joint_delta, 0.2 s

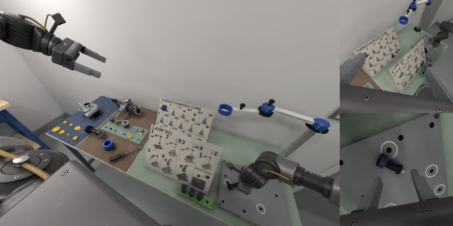R joints 71 21 -108 90 -60 -30 -113, 520 -165 97, 23 -3 -97, 97 -1 23, 54. L joints 64 101 -25 107 -69 43 -107, 401 496 645, 58 -60 -55, -75 -65 -9, 110. Torso joints 940. Base. Camera 124 41 823, 65 36 -67, 49 -87 0

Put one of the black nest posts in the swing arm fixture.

R509463477489469499466500 L500500499499500501499500 B500500500
